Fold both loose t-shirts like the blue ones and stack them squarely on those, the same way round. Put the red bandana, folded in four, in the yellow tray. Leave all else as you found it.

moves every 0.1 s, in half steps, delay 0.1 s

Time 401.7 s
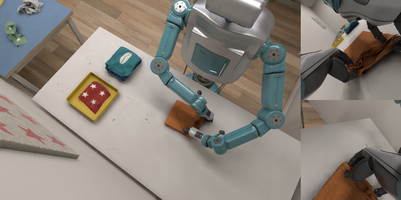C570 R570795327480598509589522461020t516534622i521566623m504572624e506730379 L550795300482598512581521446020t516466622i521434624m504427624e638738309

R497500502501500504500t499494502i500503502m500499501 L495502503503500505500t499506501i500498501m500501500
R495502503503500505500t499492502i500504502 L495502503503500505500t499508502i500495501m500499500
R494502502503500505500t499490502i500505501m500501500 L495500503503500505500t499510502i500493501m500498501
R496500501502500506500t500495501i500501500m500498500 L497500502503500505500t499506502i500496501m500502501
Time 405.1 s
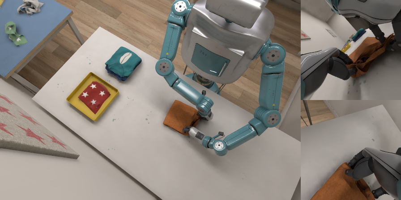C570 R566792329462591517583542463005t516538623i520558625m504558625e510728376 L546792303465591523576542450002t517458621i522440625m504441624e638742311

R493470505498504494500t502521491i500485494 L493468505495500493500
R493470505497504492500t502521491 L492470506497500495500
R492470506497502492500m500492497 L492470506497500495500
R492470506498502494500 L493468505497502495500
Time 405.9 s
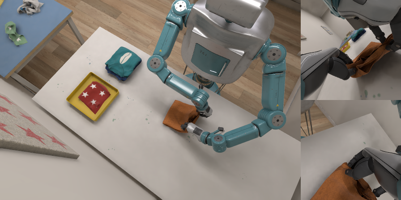C570 R563779331471595514585532457004t515539624i520558625m504558626e501725379 L543780305473595517579532447002t517458621i522440625m504441624e638734307

R493474505498502494500 L493472505497500495500
R495478503498502494500 L495480503498500497500
R497486502 L496486501e497484492
R498492501 L498492501501500497500e498488494
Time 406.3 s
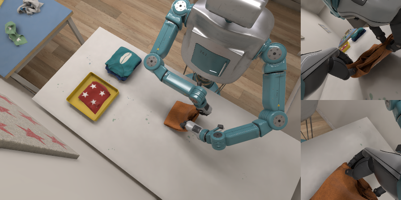C570 R562774331475596513585528456004t515539624i520558625m504558625e498724380 L542775306477596515580528447002t517458622i522440624m504441624e638731305

L500496500
L500500500500500500500
hold
hold
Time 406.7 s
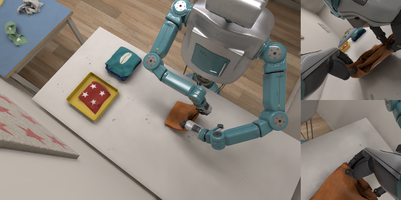C570 R562773332475596513585528456004t515539624i520558625m504558625e497724380 L542774306477596515580527447002t517458622i522440624m504441624e637731305

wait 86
R497496502499500498500 L497496502
R495492503 L495492506499500498500
R492488506498502497500 L490486510498500497500
R491484508498500497500 L487484509498500497500
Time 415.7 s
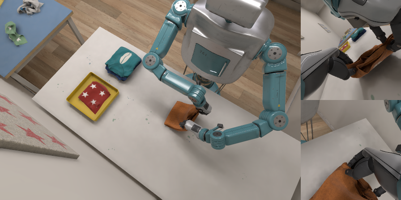C570 R561772332476596513585527456004t515539624i520558625m504558625e496723381 L541773306478596514580526447002t517458622i522440624m504441624e637730304

R490480510498500497500 L484480511498500497500
R485476510497500495500 L481476515497500495500
R484474511498500494500 L480472516497500495500
R481470515498500494500 L480468516497500495500
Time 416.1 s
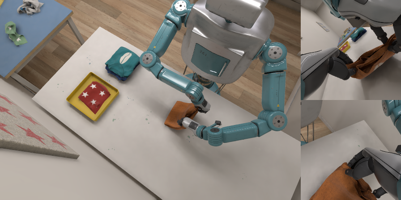C570 R558768334480597510586523455004t515539624i520558625m504558626e491722384 L537768309481597512581523446002t517458622i522440624m504441624e633727303

R480468516497500492500 L478466518495500493500
R478464518497500492500 L478464518495500493500
R476464519495500493500 L480464516495500493500
R478464518495500493500 L483464514495500493500
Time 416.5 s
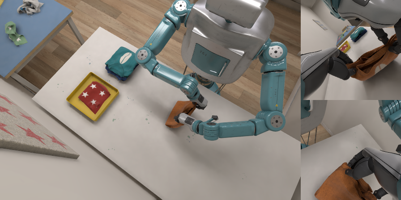C570 R554761337485598508587517454004t515539624i520558625m504558626e485721388 L533761312485598509582517446002t517458622i522440624m504441624e628722301

R478466518497500492500 L485464510494500492500
R476464519497498492500 L486464512494500492500
R476464519497494492500e471484525 L490464510495494493500e485468493
R478464520498486494500 L494462509498486494500
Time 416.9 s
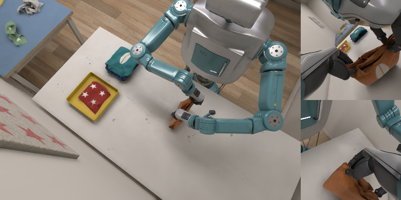C570 R549753341490599505589511455004t515539624i520558625m504558626e479718394 L530754315491599505583510446002t517458622i522440624m504442624e623717300

R477462523498482494500 L497460509499480496500
R477462526498480494500 L498462511499480496500t501485494i499513495
R477462526498480494500i500484494 L501462512497478495500
R477462526499478496500 L502462513497478495500
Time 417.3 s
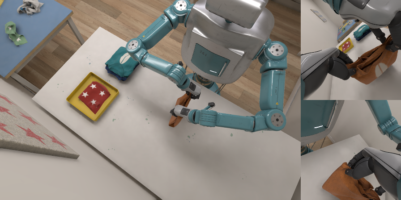C570 R545745346494600502594506467004t516539624i520558625m504558626e474716398 L530745317494600503590507458002t517458622i522440624m504442624e623711299

R478464525501478494500 L505464514498478494500m500506498
R480466524501478494500 L506466515498478494500
R482470523499480496500 L507468514498478494500
R483472521499480496500 L507470514499478496500t501484493i498514495
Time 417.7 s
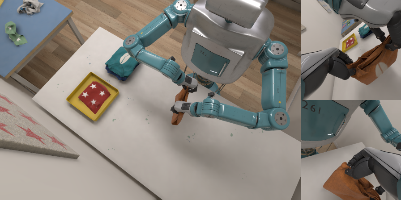C570 R540738351498600501598502482004t517539624i521558626m504558625e472714401 L531738320498600500596502473002t517458622i522440624m504442624e623705298

R486474519499478496500 L510474515499478498500
R487476516501476497500 L512476514499476498500i499514495
R489478515500474500500 L514478513499476498500
R490480514500474500500 L515480514500476500500e509476499
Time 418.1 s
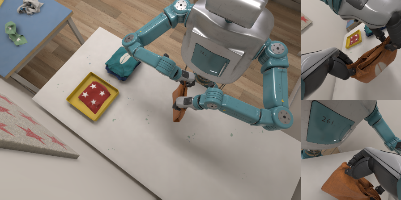C570 R537732355500600500600500499004t517539624i521558626m504558625e471712402 L533732323500600499600500490002t516458622i521441625m504442624e624701298

R490480514501476502500 L517480515500474500500
R490482514501476502500 L519480516500474500500
R490484514500474500500 L520482515500476500500
R491484511500474500500 L522484514500476500500
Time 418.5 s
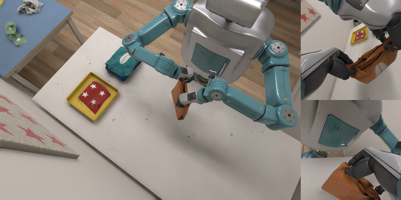C570 R535728358500600500599500517004t518539624i521558626m504558625e472710400 L537728326500600499600500509002t516458622i522441625m504442625e626696298

R492484510500476500500 L524486513500476500500
R494486509500478500500 L524488513502478499500
R496490508503480501500 L521490512502480499500
R496494505503482501500 L517492510500482500500
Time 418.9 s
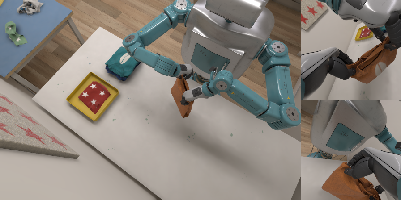C570 R533725360500600500594500534004t518539624i521558626m504557625e473709397 L542725329500600500597500525002t516458622i522441625m504442625e626694298

R498496504500486500500 L516494509500486500500
R499496503500488500500 L516496509500490500500
R499496503500490500500e499486498 L512498506500490500500
R499498503500494500500e496482501 L508498504500492500500
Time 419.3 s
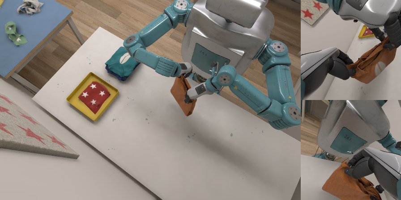C570 R533724361500600500590500543004t519539624i521558626m504557625e474708396 L545724331500600500594500535002t515458622i522441625m504442625e627692298

L504498502
R498500501500498500500
hold
hold
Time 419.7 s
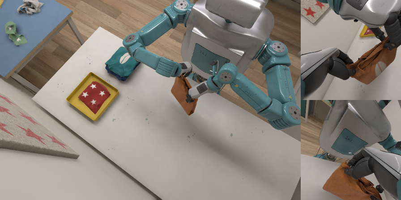C570 R533724361500600500589500545004t519539624i521558626m504557625e474707396 L546724331500600500593500538002t515458622i522441625m504442625e627692298

hold
hold
hold
hold
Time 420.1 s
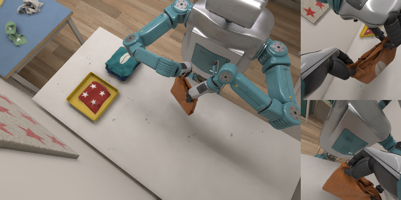C570 R533724361500600500589500545003t519539624i521558626m504557625e474707396 L546724331500600500593500537002t515458622i522441625m504442625e627692298

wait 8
B499497501
B497492504
L499500503 B494486508
R499500503 B491479511
B489473514
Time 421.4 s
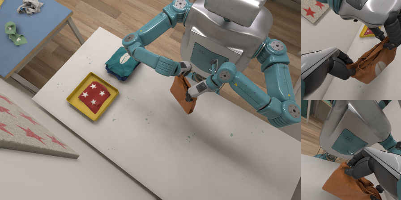C570 R531724364500600500588500547003t519539624i521558626m504557625e471707399 L545724334500600500592500539002t515458622i522441625m504442625e626692304

B487467517
B485462520
B483457523
B482453526
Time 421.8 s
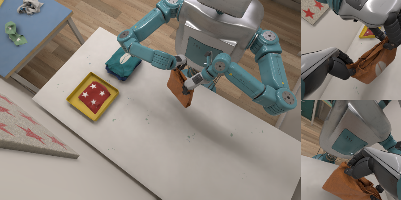C570 R525724374500600500586500552003t519539624i521558626m504557625e462707406 L540724345500600500590500544001t515458622i522441625m504442625e623692320

B480448528
B479444529
B477441531
B476439533
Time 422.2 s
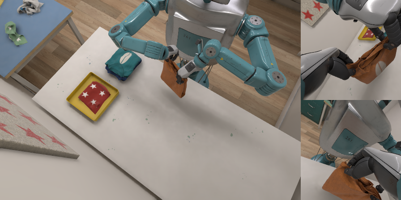C570 R515724389500600500581500559003t519539624i521558626m504557625e449707415 L532724361500600500586500552001t515458622i522441625m504442625e617692344

B476436534
B475434534
B475434535
B475433536
